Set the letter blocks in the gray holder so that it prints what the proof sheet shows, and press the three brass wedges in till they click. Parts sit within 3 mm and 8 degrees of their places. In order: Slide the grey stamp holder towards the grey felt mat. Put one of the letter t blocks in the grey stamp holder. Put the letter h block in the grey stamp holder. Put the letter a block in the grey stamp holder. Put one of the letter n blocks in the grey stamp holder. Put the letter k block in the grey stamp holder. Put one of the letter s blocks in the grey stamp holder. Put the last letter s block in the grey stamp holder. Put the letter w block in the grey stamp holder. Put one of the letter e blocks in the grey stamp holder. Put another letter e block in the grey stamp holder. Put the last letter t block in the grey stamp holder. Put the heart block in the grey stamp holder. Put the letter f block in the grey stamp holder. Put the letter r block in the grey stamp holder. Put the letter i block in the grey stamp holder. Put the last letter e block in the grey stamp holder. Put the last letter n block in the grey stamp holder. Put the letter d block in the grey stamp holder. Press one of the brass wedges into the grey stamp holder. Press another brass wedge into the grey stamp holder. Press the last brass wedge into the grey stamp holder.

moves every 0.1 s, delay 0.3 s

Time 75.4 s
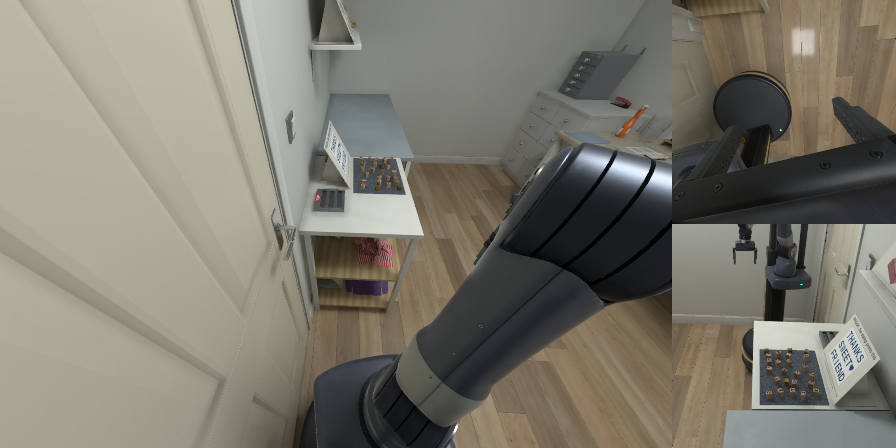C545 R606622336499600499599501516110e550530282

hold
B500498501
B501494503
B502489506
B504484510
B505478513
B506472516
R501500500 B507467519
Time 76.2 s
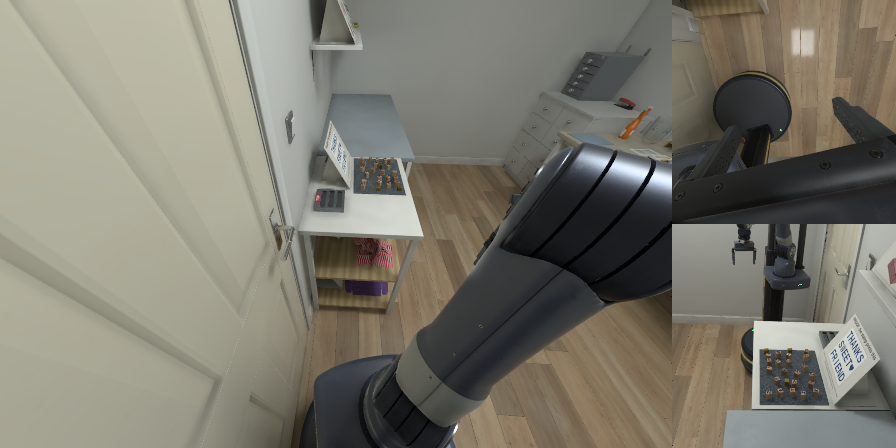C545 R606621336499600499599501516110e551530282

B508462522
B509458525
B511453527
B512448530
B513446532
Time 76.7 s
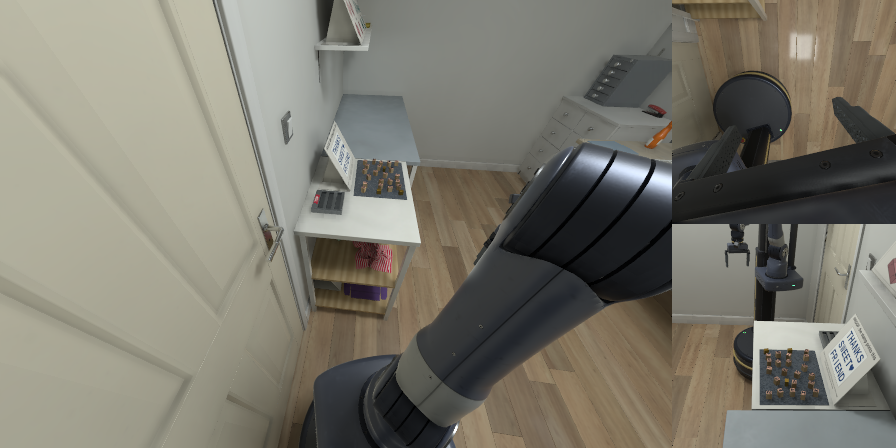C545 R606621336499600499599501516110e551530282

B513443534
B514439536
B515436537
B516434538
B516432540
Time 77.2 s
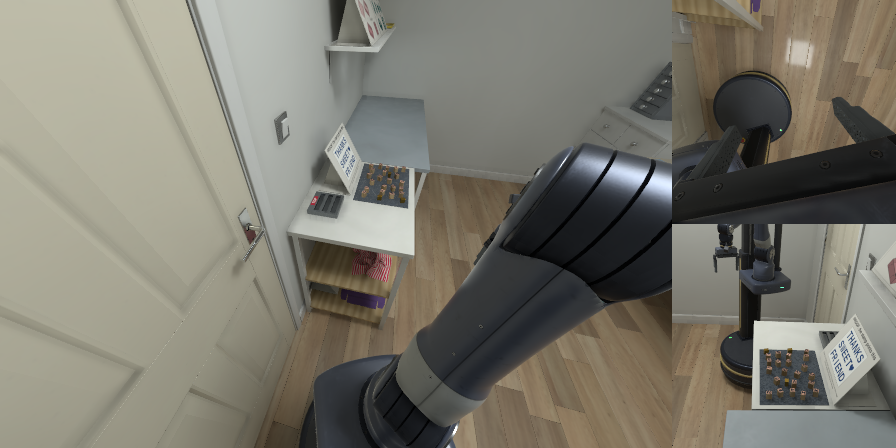C545 R606621336499600499599501516110e551530282

B517430541
B517430541
B517429542
B517428543
B517429541
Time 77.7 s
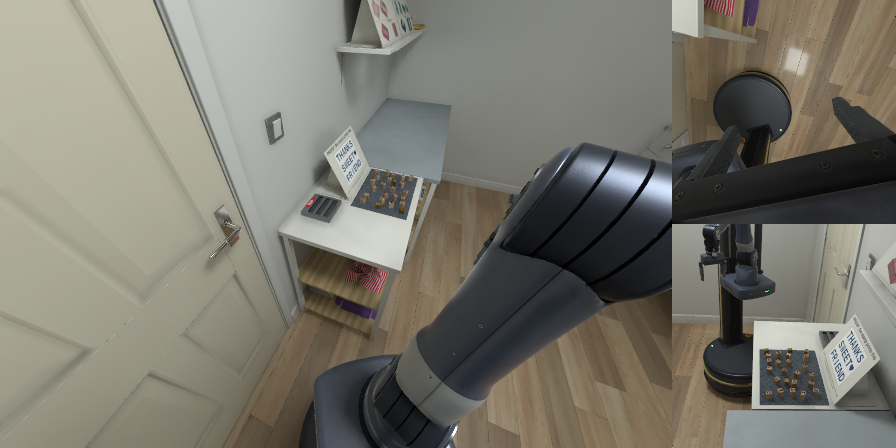C545 R606622336499600499599501516110e550530282

B517429541
B516430541
B516433539
B516435538
B515438536
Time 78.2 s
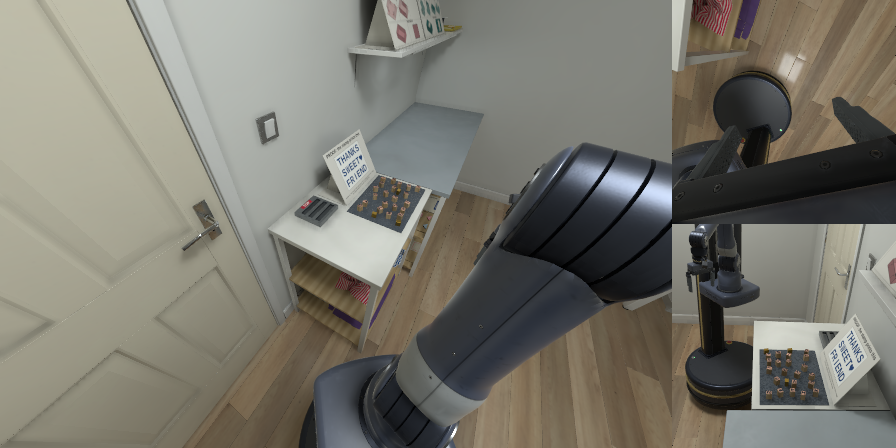C545 R606622336499600499599501516110e547530281

B513441535
B513443534
B512446532
B511450529
B510455526
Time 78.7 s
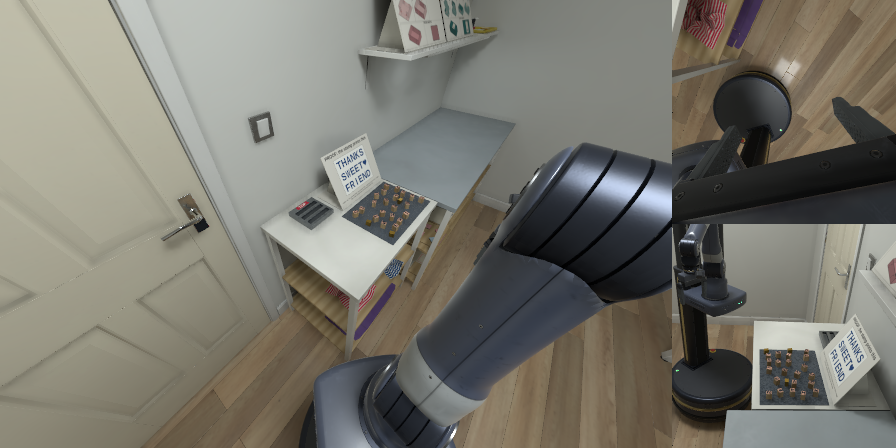C545 R606622336499600499599501516110e550530282

B510459524
B508465520
B506470517
B505474515
B504480512
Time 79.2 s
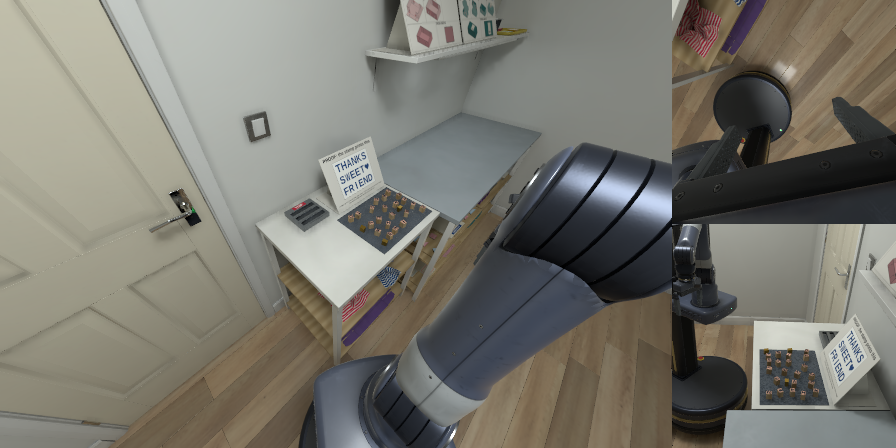C545 R606622336499600499599501516110e550530282

B503485509
B502491505
B502496503
B504494506
B510485513
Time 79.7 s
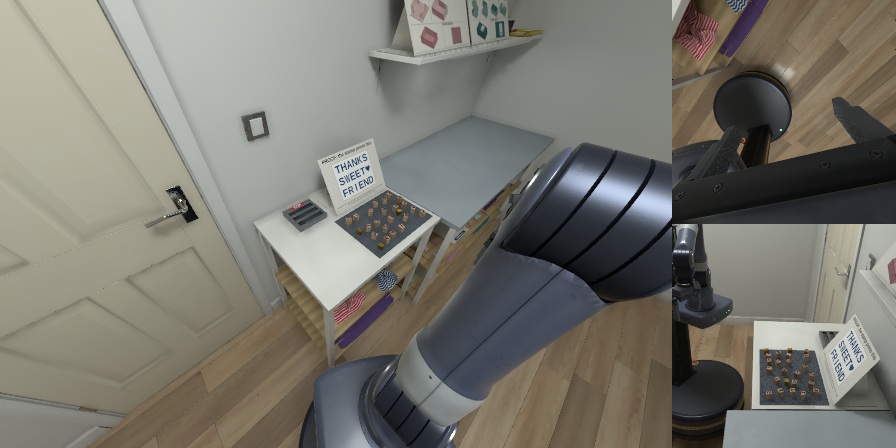C545 R606622336499600499599501516110e550530282

B517473523
B524463531
B529456538
B533452543
B535450545
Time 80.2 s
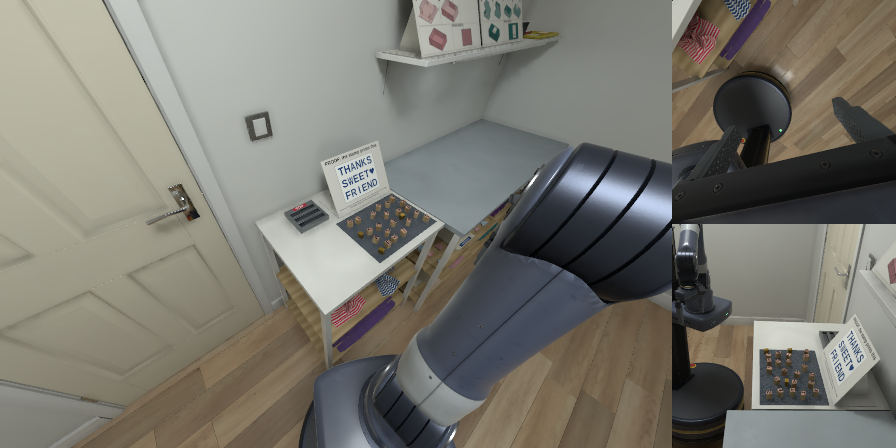C545 R606621336499600500599501516110e551530282

B534451544
B532453542
B529457538
B523465531
B517474523
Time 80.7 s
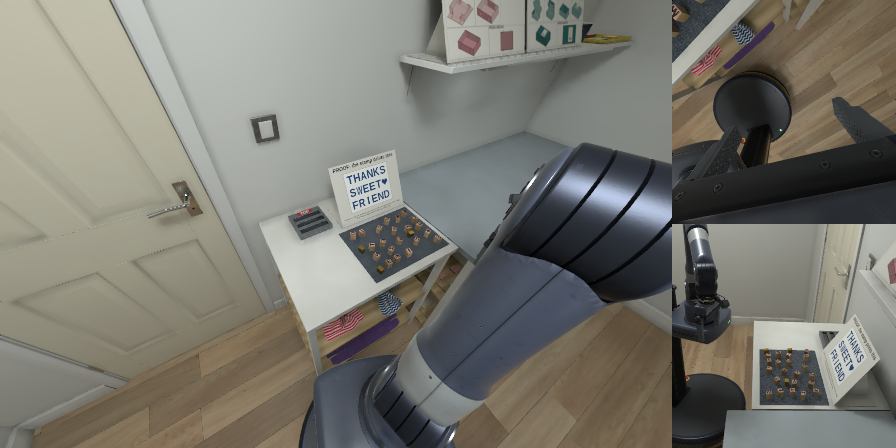C545 R606622336499600499599501516110e548530280

B510484514
hold
hold
hold
hold
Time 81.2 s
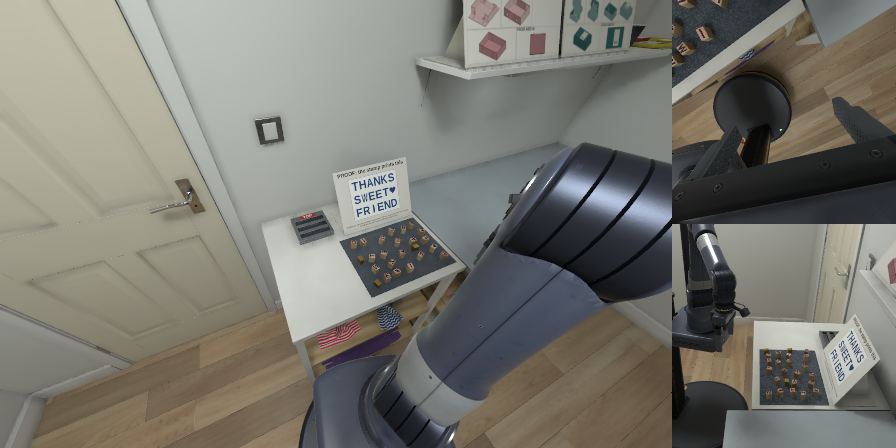C545 R606622336499600499599501516110e550530282

hold
hold
R486504508500500500460
R470508518500500500460
R457511526500501500460
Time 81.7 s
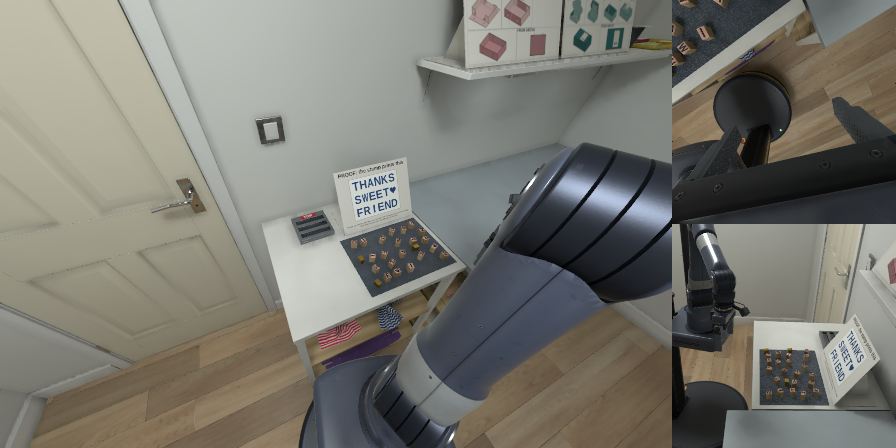C545 R606622336499600499599501516110e550530282

R450513530500503500460
R446515532500506500460
R445516534501510501460
R445516533501513501460
R445515533501515501467
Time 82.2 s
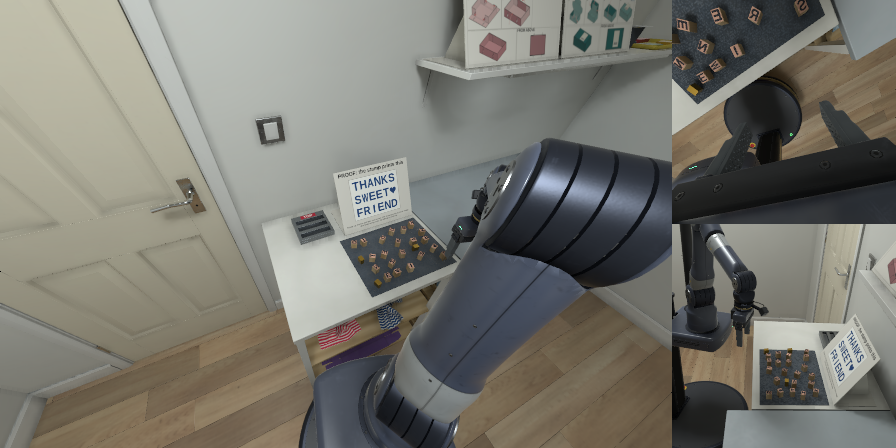C545 R583628350500600499599500511073e545530286

R445515533501517501500
R445515533500520501500
R444515534500522501500
R446515533501523501500
R446515533501523501500
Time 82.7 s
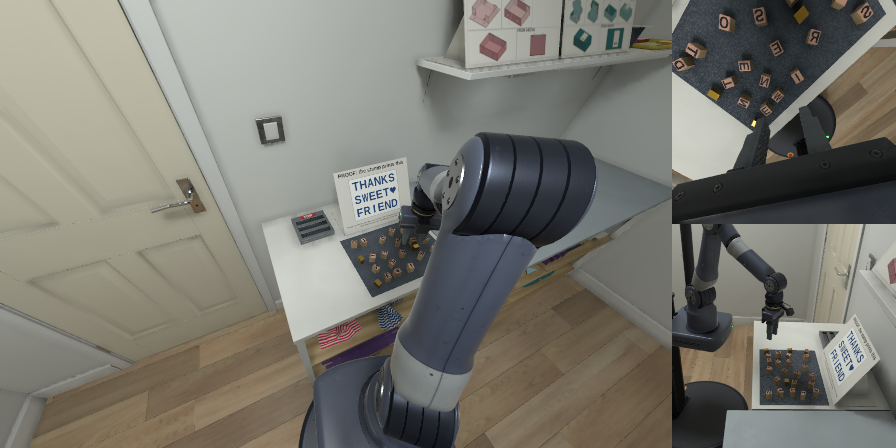C545 R553636368500600499598500481031e540533298

R446515533501524501500
R446515533501525501500
R446515533500524501500
R445515534500523501500
R446515533501522500500
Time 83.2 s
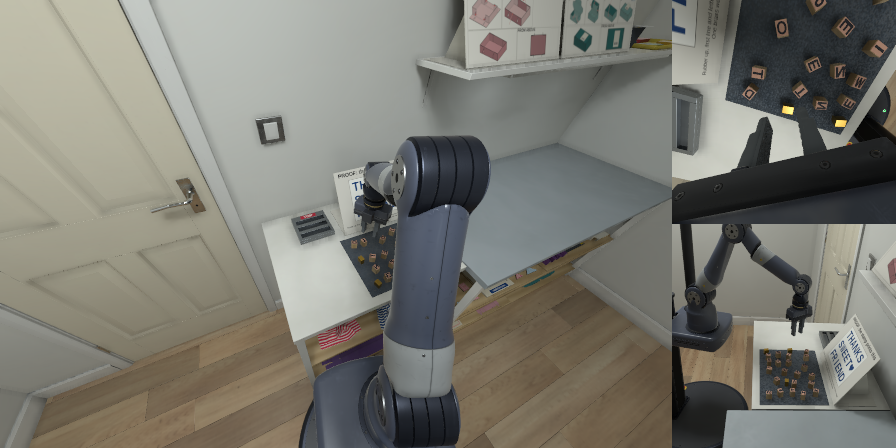C545 R524645386500600500580500441031e530541314

R446515533501521500500
R448515531501518501500
R450514530501515501500
R455512527500512501500
R466509521500507501500
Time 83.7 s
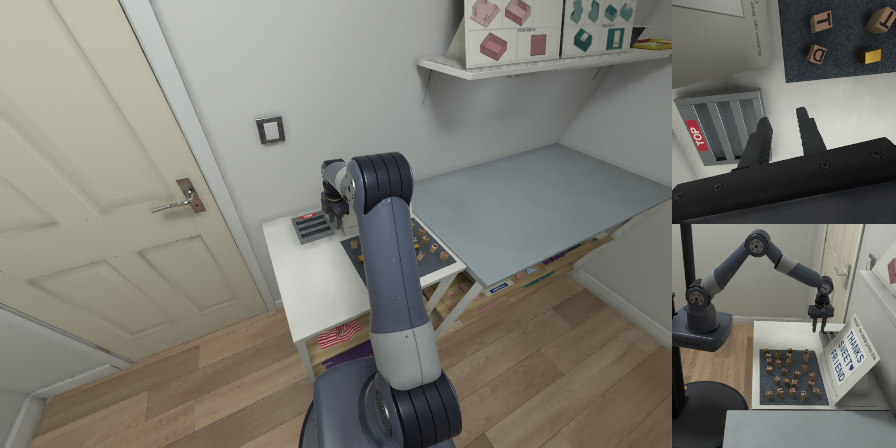C545 R494653404501600500551499414031e515557331

R476507515501504501500
R488503507
R497500502
hold
R501499499500500500500
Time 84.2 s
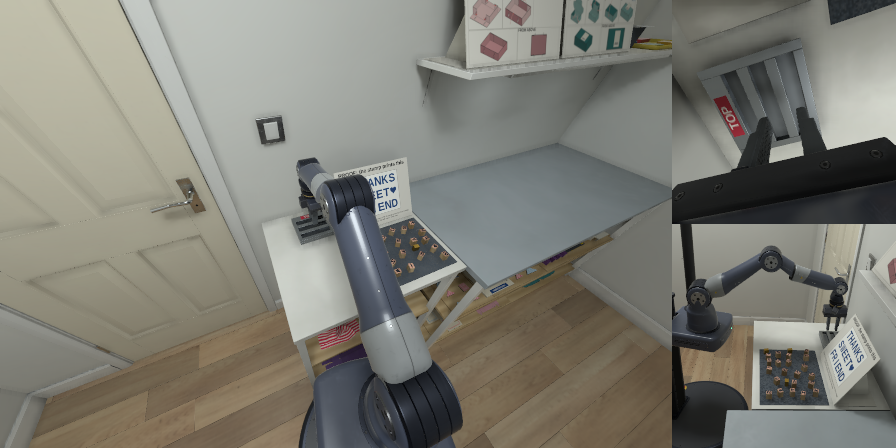C545 R478658414500600500539500408031e506572339

hold
R501501499
R503510499
R504519499
R504521499
R504519498
R503515498
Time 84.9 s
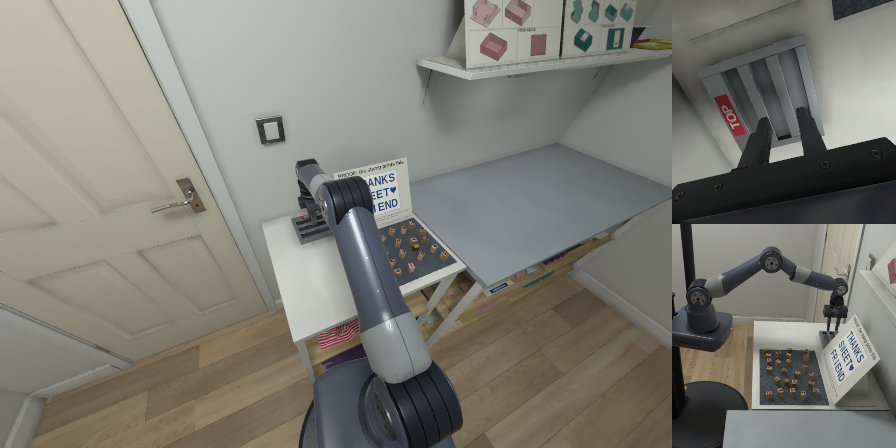C545 R478661414500600500539500408031e506574340

R501512499
R501510500
R501508500
R501504500
R500500499
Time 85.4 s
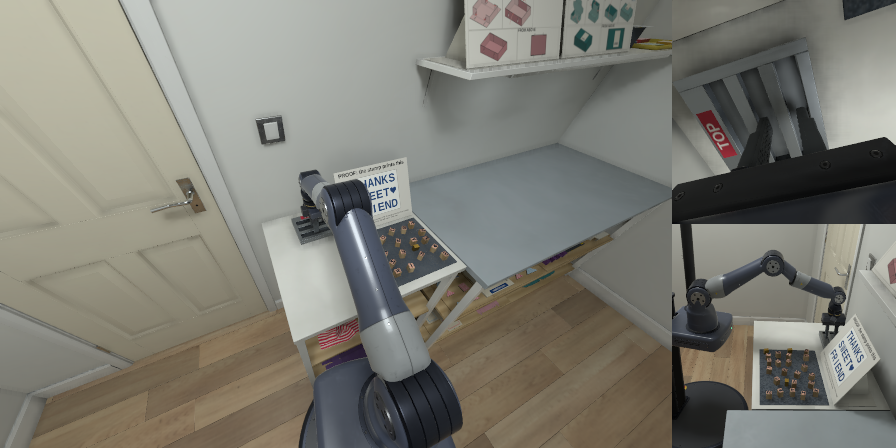C545 R479671414500600500539500408031e505577342

hold
R501499499500500500469
R501499499
hold
hold
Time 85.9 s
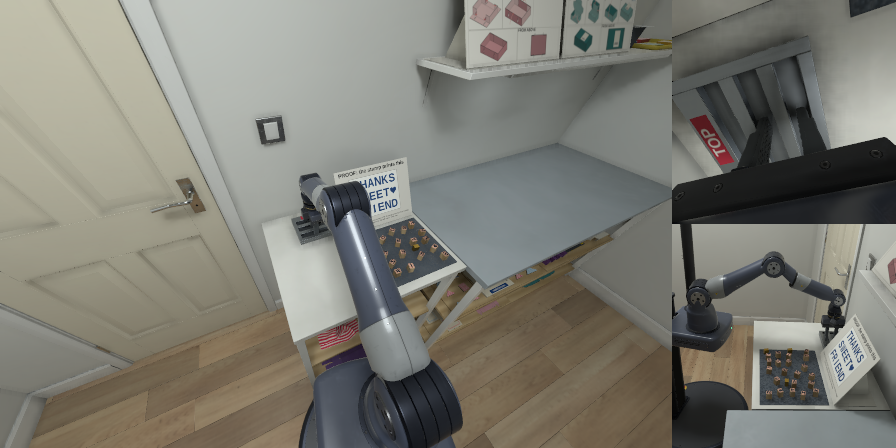C545 R479672414500600500539500408027e505578342

hold
hold
hold
R501499494
R501499489
R500499481
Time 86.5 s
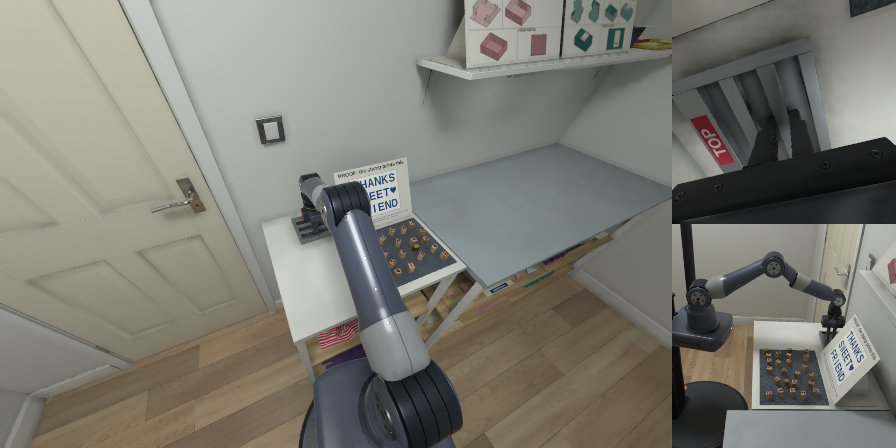C545 R479672414500600500539500408016e505578342

R500499477
R500499478
R500499483
R500499490
hold
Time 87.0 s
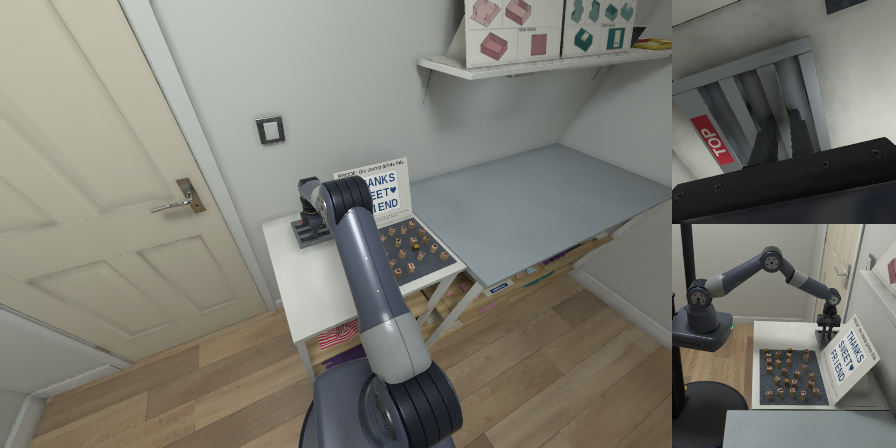C545 R479672406500600500539500408016e505571338

hold
R500499497500500500515
hold
hold
hold
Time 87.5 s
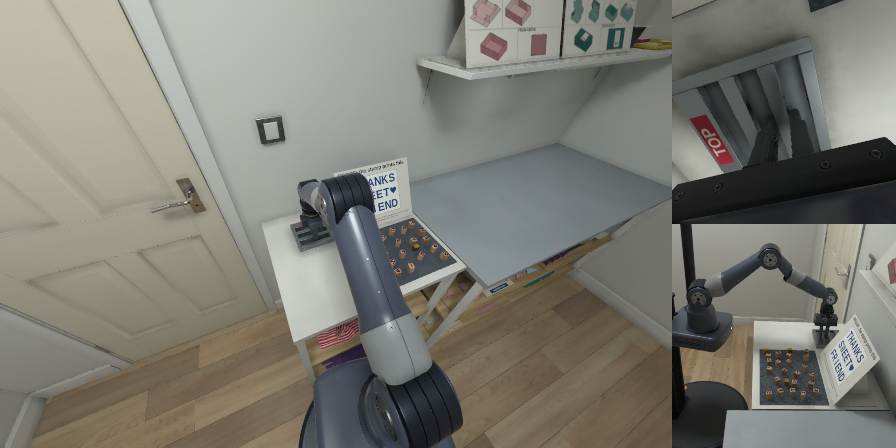C545 R479672404500600500539500408017e505569337

R501497500500500500503
R503483499500498500500
R509469496500494500500
R529470486500485500500
R549480476500476500500
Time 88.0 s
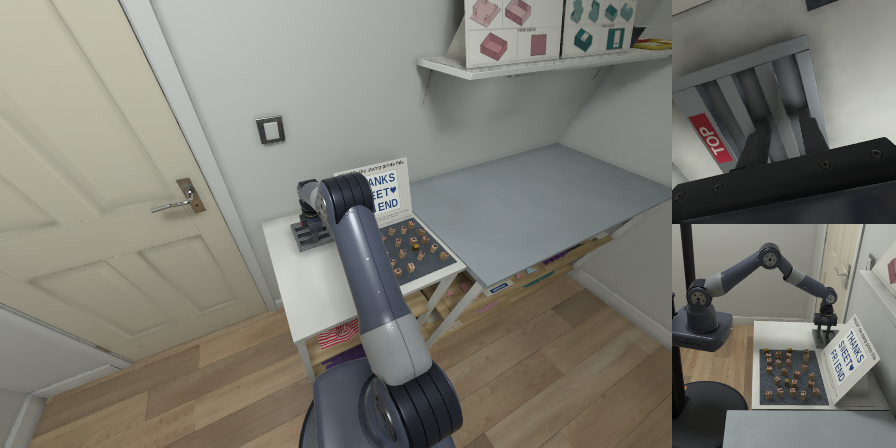C545 R479670404500600500540500408034e506568336

R560489472500468500500
R561496472500463500500
R561499471499461499500
R562499470500461499500
R558500473500468499500
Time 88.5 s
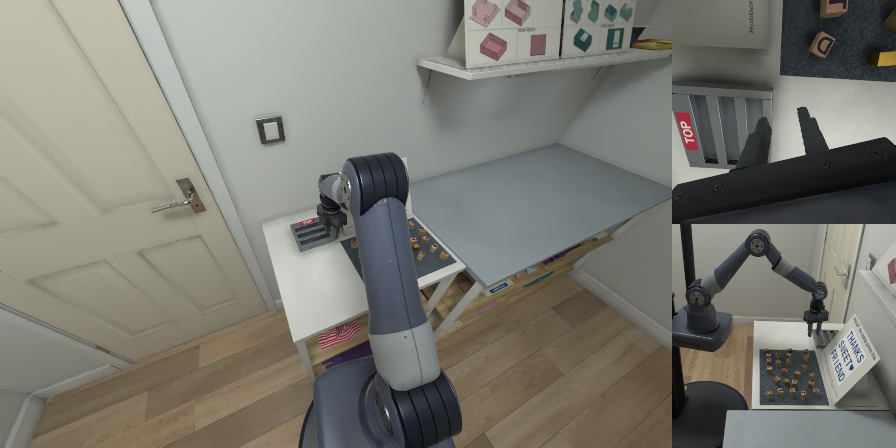C545 R504660393499600501578501438034e519551326

R551502476500476499500
R539506481499485499500
R528508486499492499500
R514505493
R505501497
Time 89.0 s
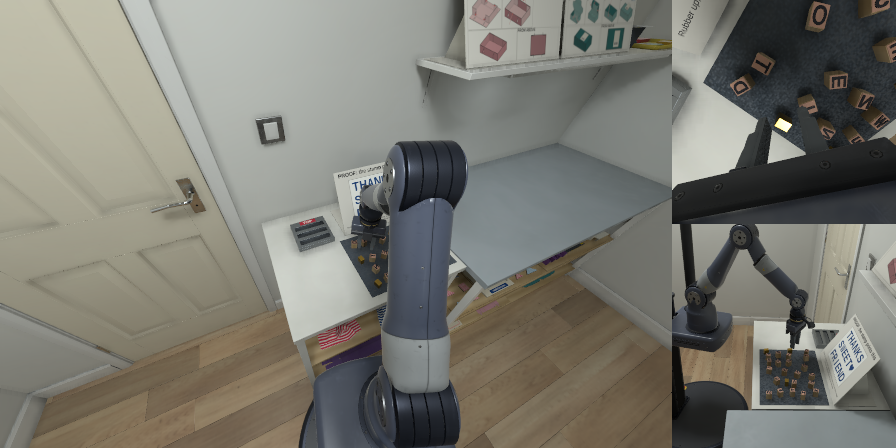C545 R532661379500600500599500486034e533544318

hold
hold
R500508500500499500500
R500517500
R500519500501499500500
R500514500
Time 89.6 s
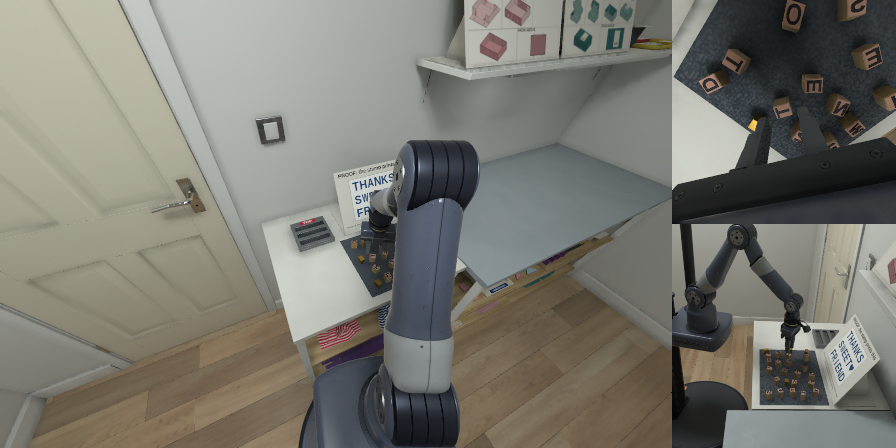C545 R536663377500600500599500488034e534544319

R500509499
R500505499500500500466
R500502499
hold
hold
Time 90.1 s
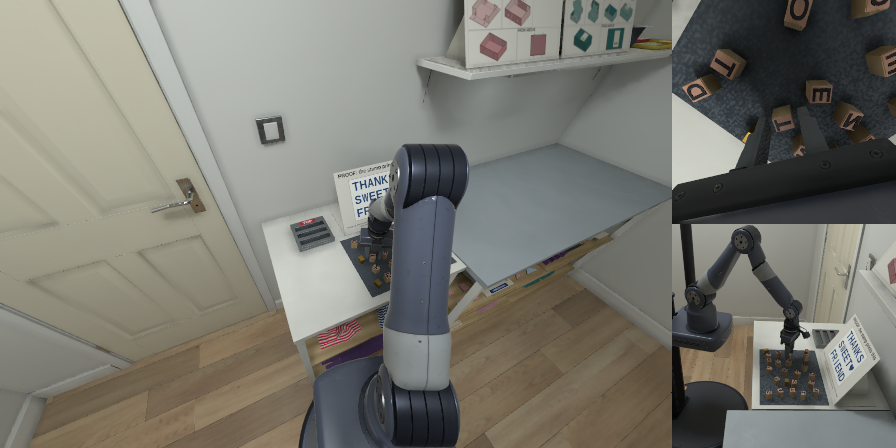C545 R535671377500600500599500490034e534547323

hold
hold
R501497500
R501483499
R497469501500501500500
R483465509500505501500
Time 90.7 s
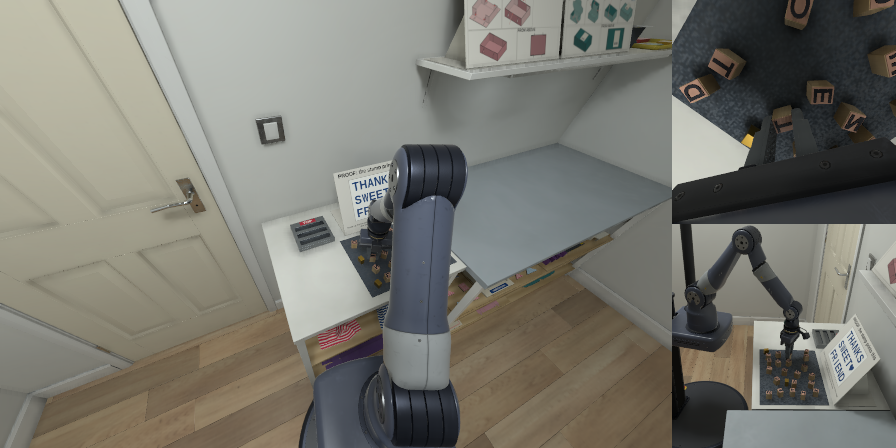C545 R535671377500600500599500490021e534547323

R467471518501511501500
R454484526501518501500
R449496532501525502500
R449501538502531502500
R452501542502534502500
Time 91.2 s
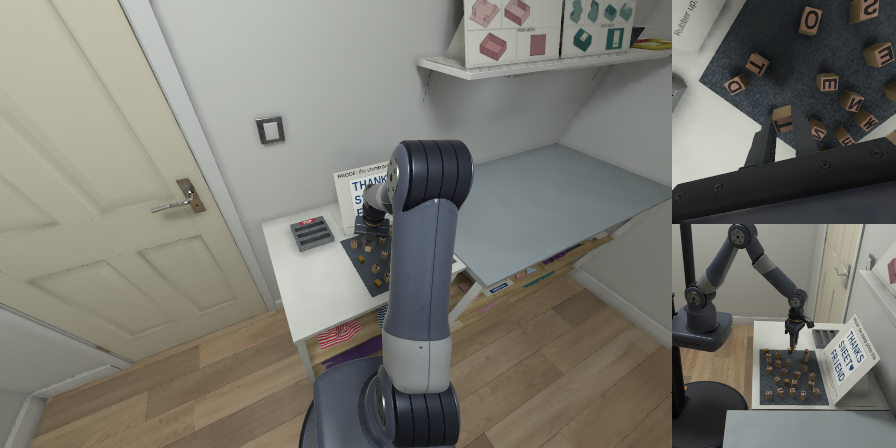C545 R526657383500600501598500478021e529544319

R457500545502535503500
R458499547502535504500
R463500544502530503500
R468503539502523502500
R476506530501515502500
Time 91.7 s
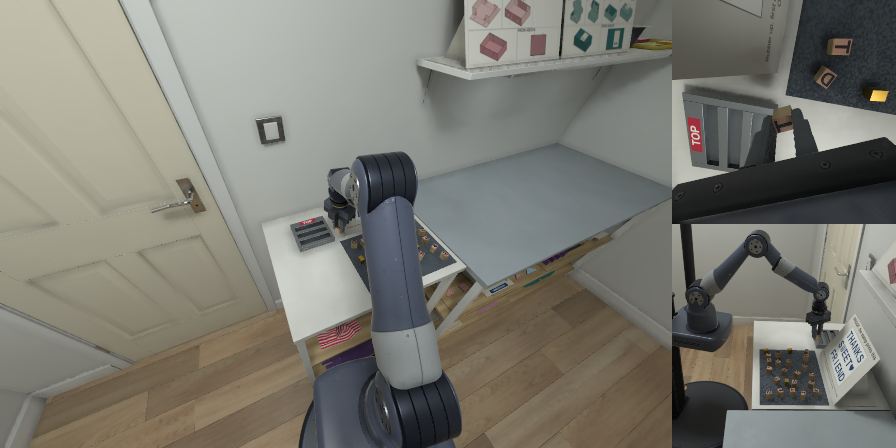C545 R499657406499600504567504426021e516559333

R484507520501509502500
R493504510
R498501503501501500500
hold
R501499499
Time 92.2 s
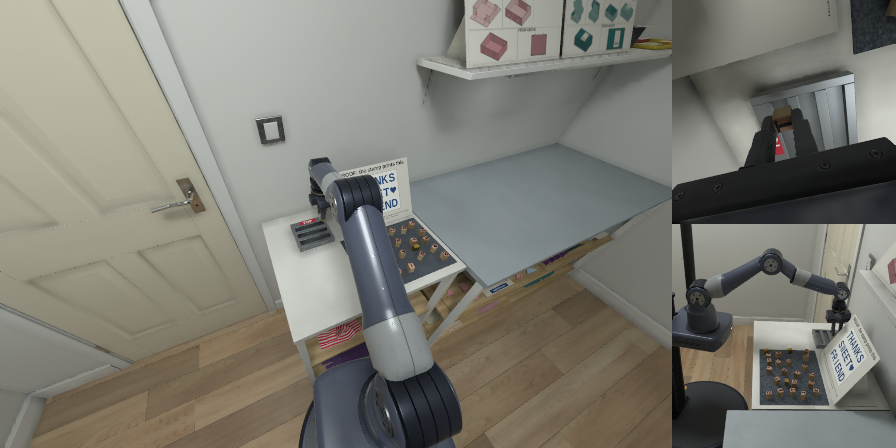C545 R485660423497600506539507408021e510575342

hold
hold
R502498499
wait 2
R501499499
hold
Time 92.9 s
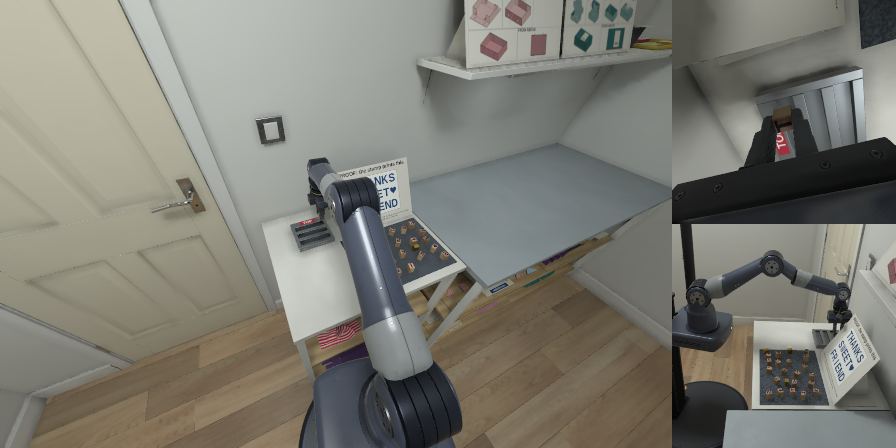C545 R485660423497600507539507408021e510575342

hold
R501506499
R500512499500501500500
R500513499
R501509499
R501507499
R501504499
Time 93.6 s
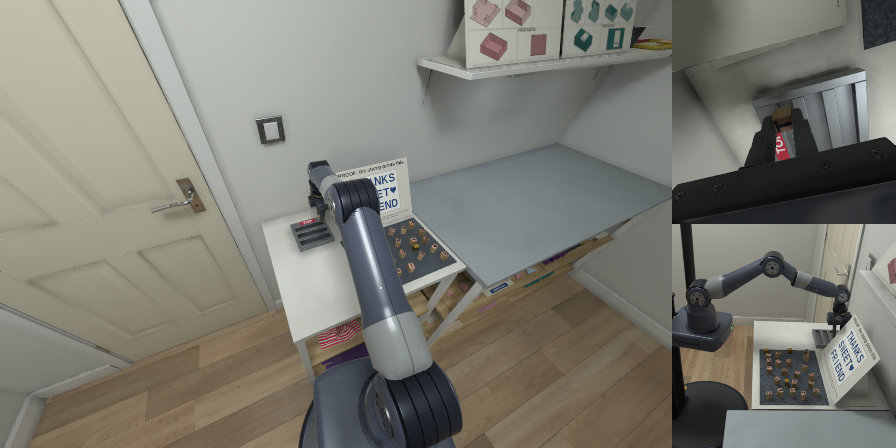C545 R485665423498600506538507408021e510576343

R501502498
R501500498499500500500
R502503500496500499500
R502507501494500498500
R502508501495500498500
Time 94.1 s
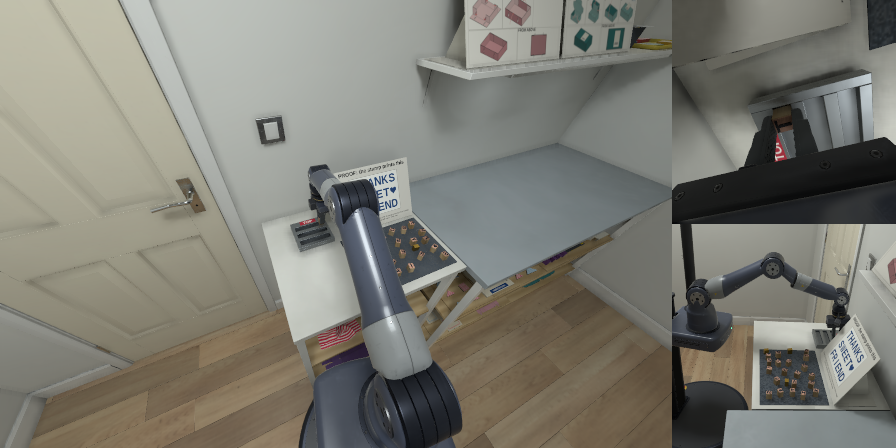C545 R485666423498600505539506408021e510577343

R502505500
hold
hold
hold
R502500499500500500510
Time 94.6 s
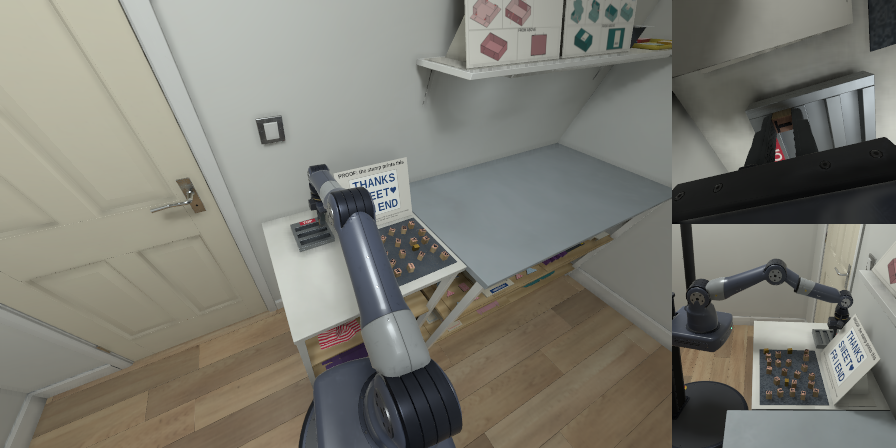C545 R486669423500600500539500408021e509584346

R502500499500500500508
hold
hold
R502490498500499500505
R504475495500497500500
R512470484501494500500
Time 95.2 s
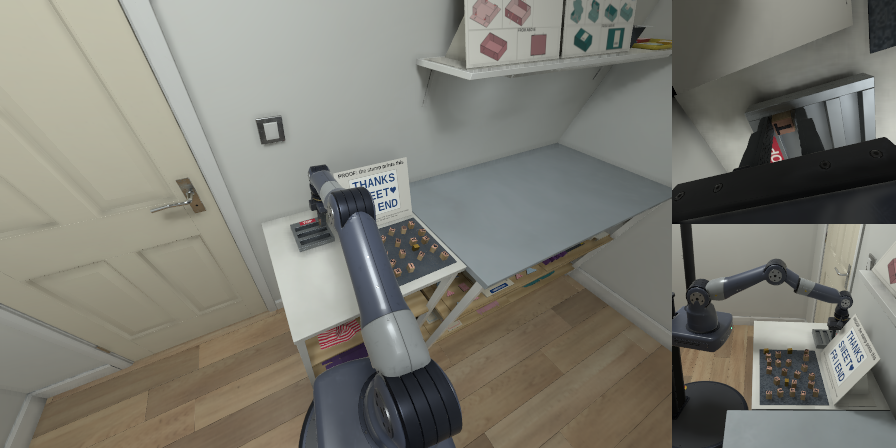C545 R486669423500600500539500408029e509584346

R524480467500488500500
R534490455500483500500
R539496452500479499500
R545500455500477499500
R554502464499476500500
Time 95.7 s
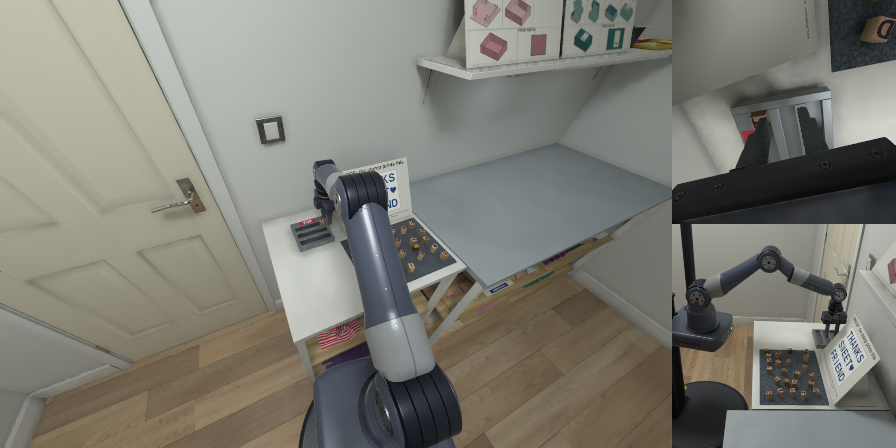C545 R495660410499600500554501416034e515564336

R561501476499475500500
R564500489500475499500
R566500499500475499500
R566500507499476499500
R566500512500475499500
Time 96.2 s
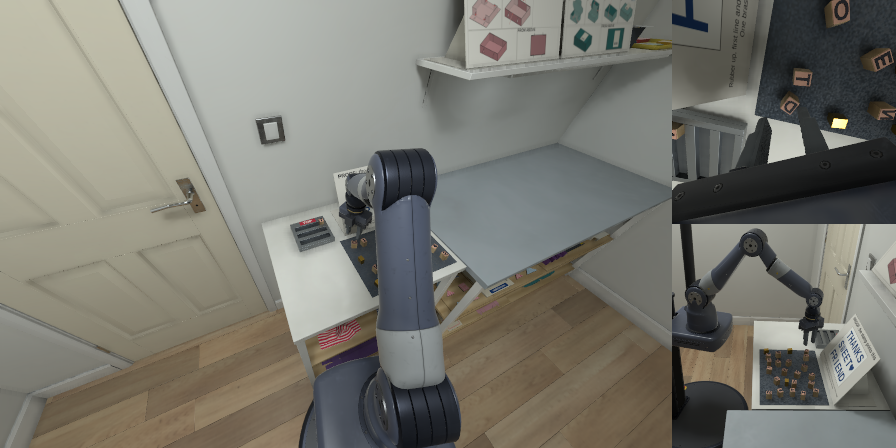C545 R525660394500600501586501449034e530550326

R566500515500475499500
R564500516500477499500
R564500517500479499500
R561501516500482499500
R557503515500486499500
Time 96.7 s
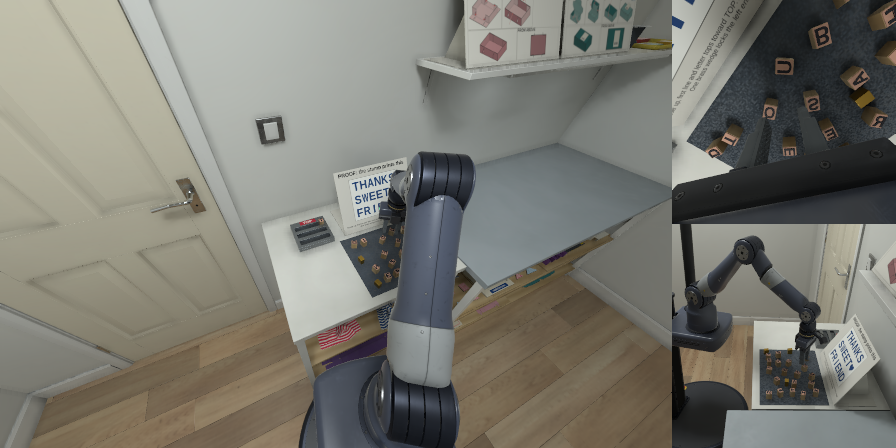C545 R561660401499600500600501493034e547556331

R550505513500490499500
R537507509501494499500
R523507505501497499500
R511503502
R503500501500499500500
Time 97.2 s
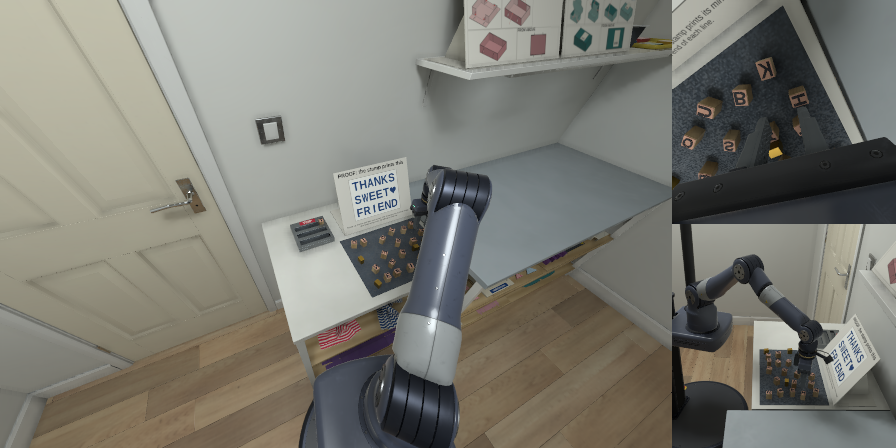C545 R589663409500600500599500517034e561569337

hold
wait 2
R499499499
R498499499
R498499499
hold
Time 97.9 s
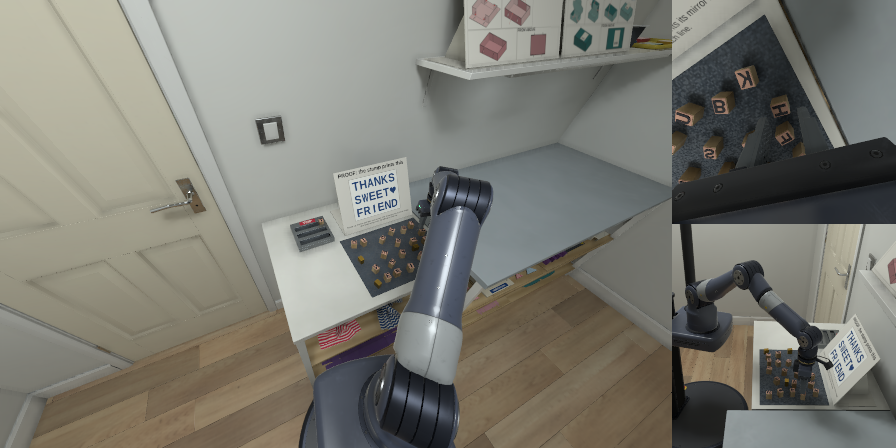C545 R592664410500600500598500518034e562571338

hold
R499506499
R498513500
R499516500
R500514499
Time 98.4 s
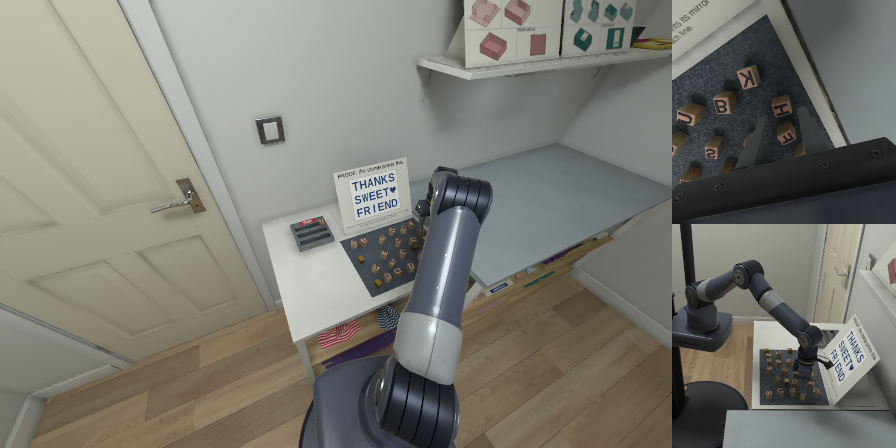C545 R591665410500600500598500518034e562571338

R500509499
R500505499500501500466
hold
hold
hold
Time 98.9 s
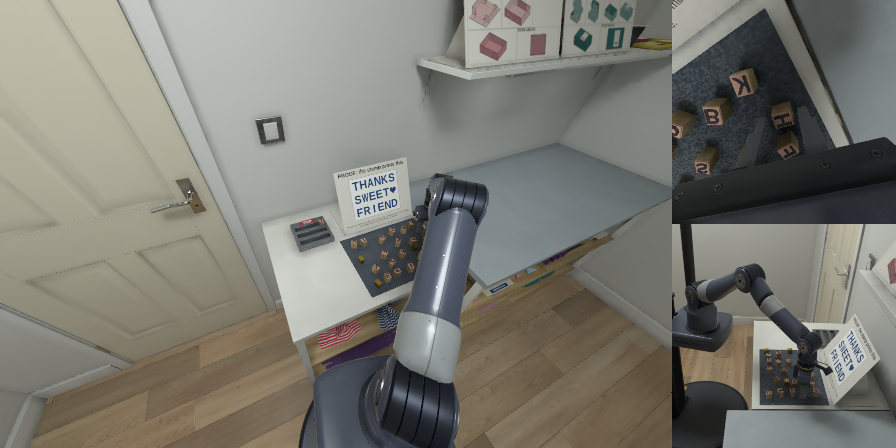C545 R591671410500600500598500518034e563574340

hold
hold
R499496499
R499482499
R496467499
R478464496501504500500
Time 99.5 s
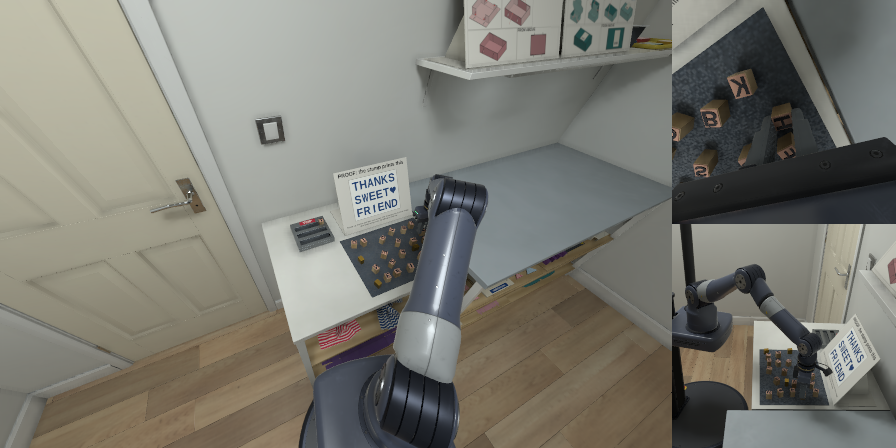C545 R591671410500600500598500517021e563574340

R458470493501510500500
R443482491501514500500
R436494490500517501500
R433500490501521502500
R432501490501524502500
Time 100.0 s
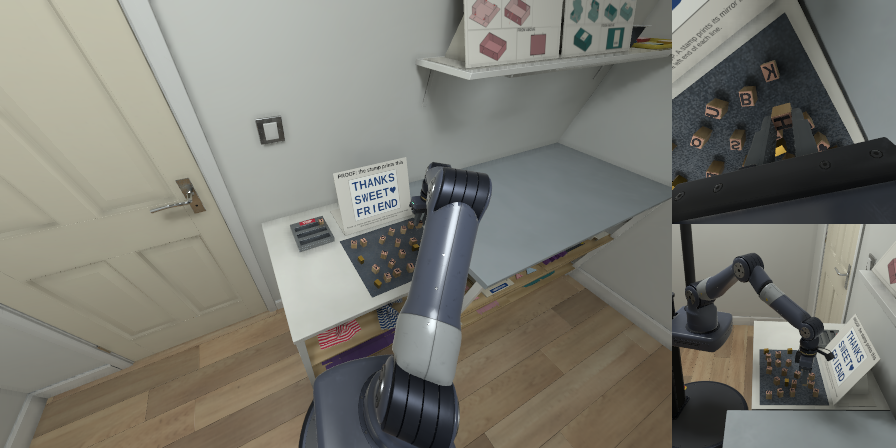C545 R578657408500600501600499508021e553561334

R435501490501525502500
R433500491501527502500
R433500492501528503500
R433500495501528503500
R435500500501527502500
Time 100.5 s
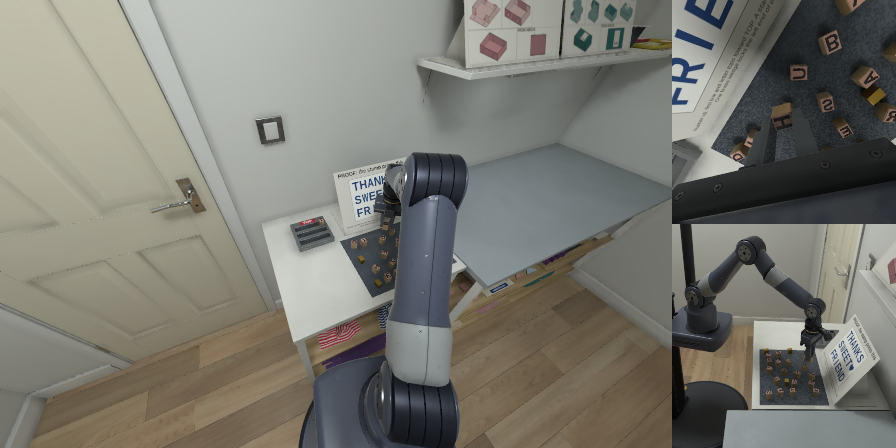C545 R542657403500600503594501466021e536553329

R433499505501526502500
R438499515501524503500
R441499524500523503500
R449501530500519502500
R457503532501515502500
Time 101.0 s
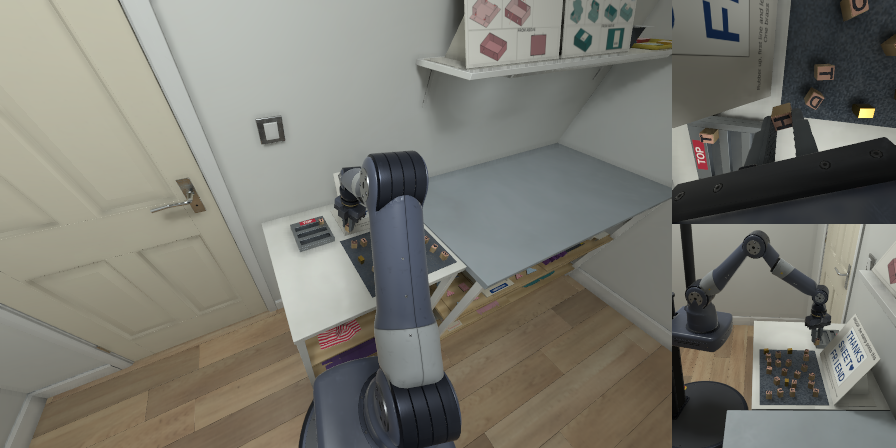C545 R506657404499600505565505424021e519556330

R468505526501511502500
R478507519501507501500
R490504509
R498501502
hold
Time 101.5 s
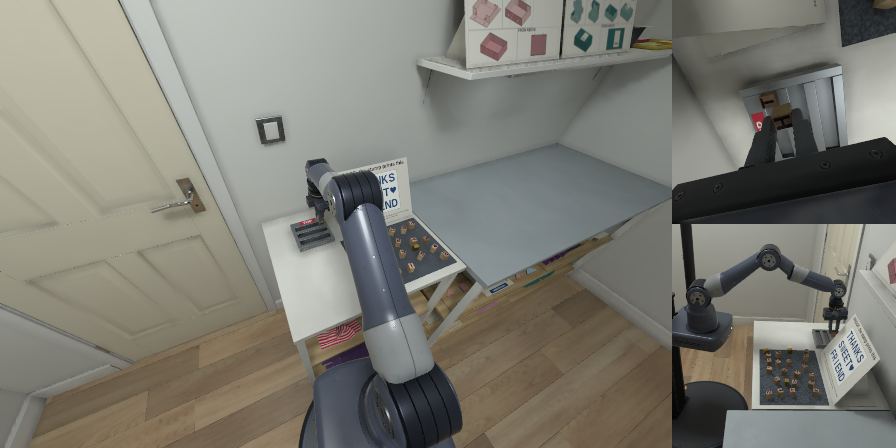C545 R482659419498600506540506408021e508573340

hold
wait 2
R502499500
hold
R502499500
hold
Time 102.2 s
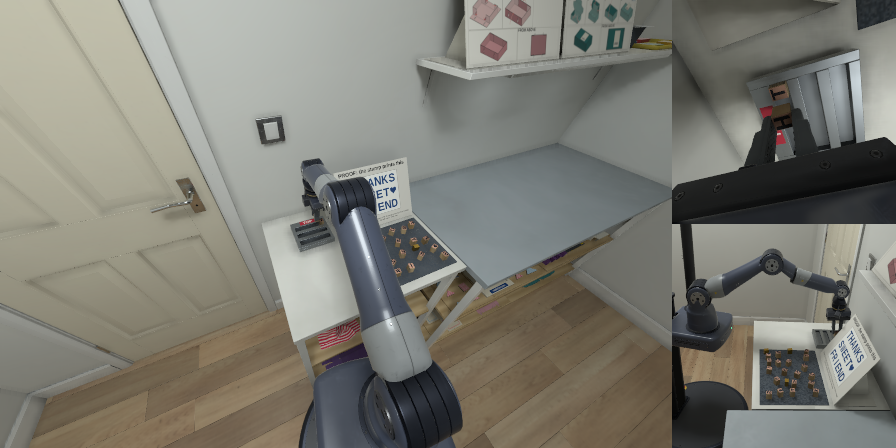C545 R480660421498600506539507408021e508574341

hold
hold
R501506499
R500512499
R500513499
R500510499
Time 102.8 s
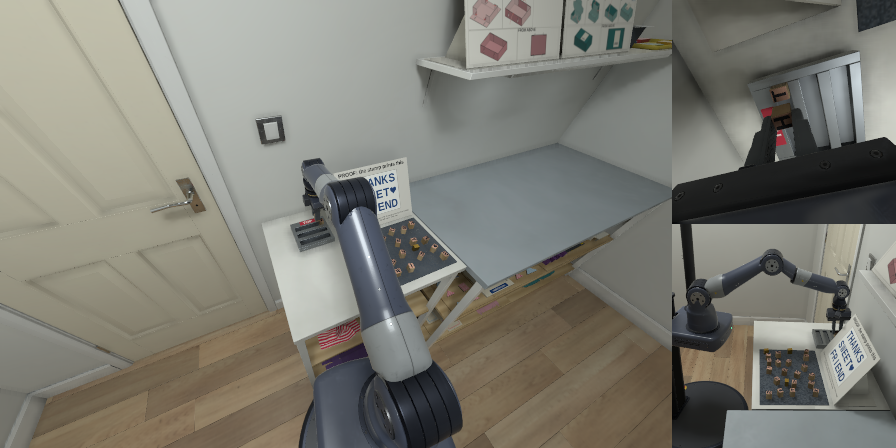C545 R481660421498600506539507408021e508575341

R501507500
R501504499
R501501498
R502500497
R502503499496500499500
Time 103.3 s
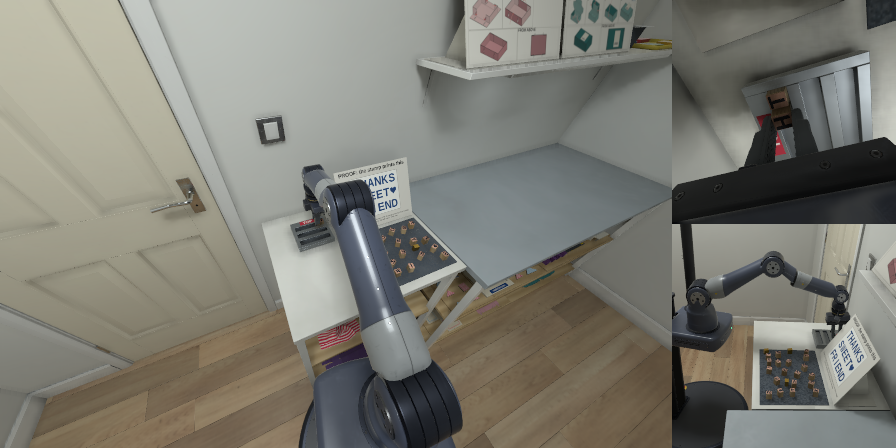C545 R480666421498600506539507408021e507577342

R502507501493500498500
R502508501495500498500
R502504500
R502501499
hold
